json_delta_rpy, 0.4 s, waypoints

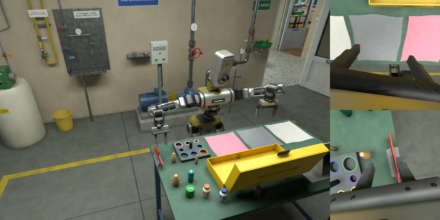R 356 -535 144, 42 0 -91, 0 -100 0, 50. L 391 221 252, 0 0 -100, -21 -98 0, 110. Base. Camera 1452 -807 1037, -84 23 -49, 27 96 -2

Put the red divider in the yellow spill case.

{"right": {"position": {"x": -2.9, "y": -25.4, "z": -25.2}, "rotation": {"roll": 0.4, "pitch": -0.3, "yaw": -0.5}, "grip": 0.37}, "left": {"position": {"x": 0.2, "y": -0.2, "z": -0.1}}, "base": {"forward": -0.1, "left": 0.0, "turn_left": 0.0}}
